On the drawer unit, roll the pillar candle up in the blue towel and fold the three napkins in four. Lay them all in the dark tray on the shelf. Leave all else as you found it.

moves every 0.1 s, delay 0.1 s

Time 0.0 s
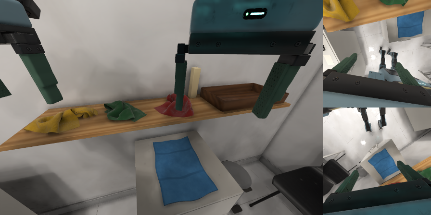C530 R523525288499600501402499518110e589496257 L441523293500600501598500482110e385490244 E511529

hold
B501499501
B502495505
B504490510
B506485515
B508480519
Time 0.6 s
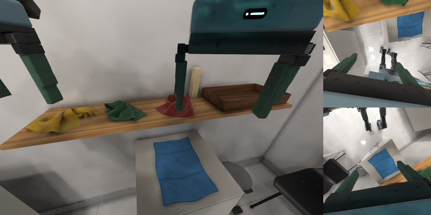C530 R523525288500600501402499518110e590496257 L441523293501600501598500482110e385490244 E511529

B510476523
B512473527
B514470530
B515467533
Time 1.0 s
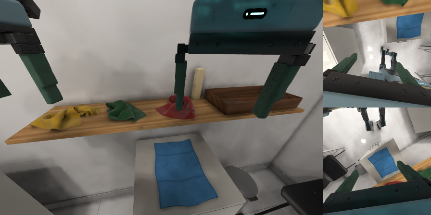C530 R523525288499600501402499518110e589496257 L441523293500600501598500482110e385490244 E511529

B515465535
B516464536
B517464536
B517464536
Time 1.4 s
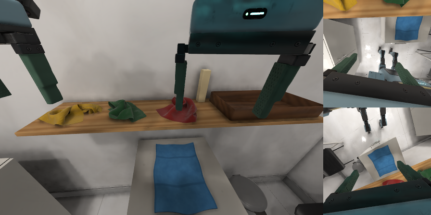C530 R523525288499600501402499518110e590496259 L441523293500600501598500482110e386490243 E511529

B516465536
B515466534
B514468532
B513470530
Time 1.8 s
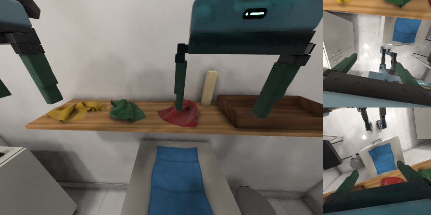C530 R523525288499600500402499518110e589496257 L441523293500600501598500482110e384490244 E511529

B511474526
B510478522
B508482518
B506486514
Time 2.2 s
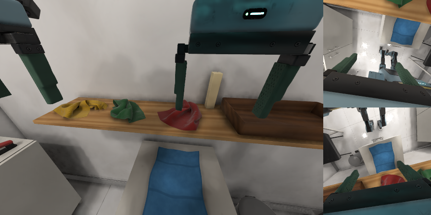C530 R523525288499600501402499518110e589496257 L441523293500600501598500482110e385490243 E511529

B504491509
B502496504
hold
hold
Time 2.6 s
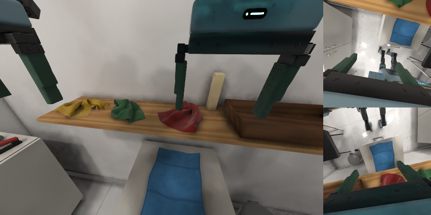C530 R523525288499600501402499518110e589496257 L441523293500600501598500482110e384490244 E511529

hold
hold
hold
hold
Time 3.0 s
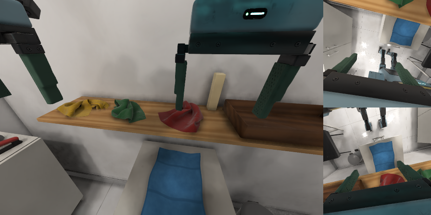C530 R523525288499600501402499518110e589496257 L441523293500600501598500482110e385490244 E511529

hold
E498502
E492509
E486514
E487513
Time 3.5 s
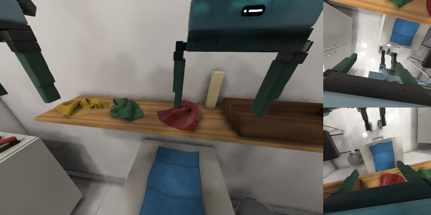C531 R521525288499600501401499516110e588495259 L439522291500600501599500485110e384489241 E509531

hold
hold
hold
hold
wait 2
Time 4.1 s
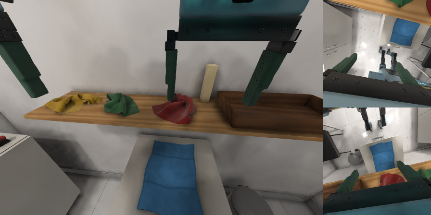C533 R519524289499600501401499513110e587494262 L437522290500600501599500488110e384489238 E508532

R509504516507500499497
R518507531514500498500
R522508538516500498500
R521508538517500498495e515504496
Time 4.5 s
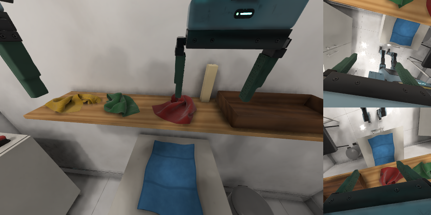C533 R524526298501599514401499513107e590496262 L437522290500600501599500488110e384489238 E508532

R521508537517500498500e516504495
R521507536517500498497e516506496
R521507537517500498500
R521507538517500497497
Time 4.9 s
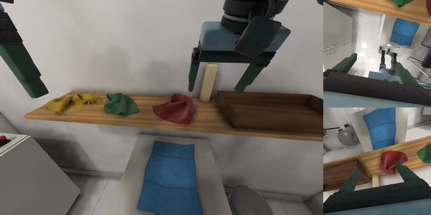C533 R533530314504593537401499513099e597498260 L437522290500600501599500488110e384489238 E508532

R521506537517500497500e515514502
R520506536517500498500e516519505
R520506536517500498500
R521506536517500498495
